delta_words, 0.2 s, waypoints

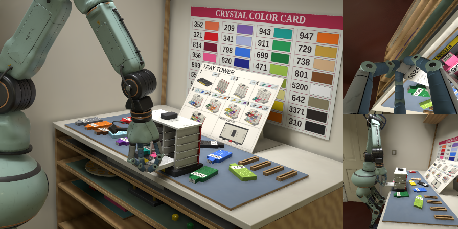R -54 477 1162, 9 99 8, 70 -12 70, 14, tips 0 -10 141, 17 5 145, -17 5 144. Base. Camera 527, 1 26 97, 100 -5 0

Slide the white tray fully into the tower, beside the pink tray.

R right 7 down 1 away 15 cw 3 close 14t500504498i473494484m526493484
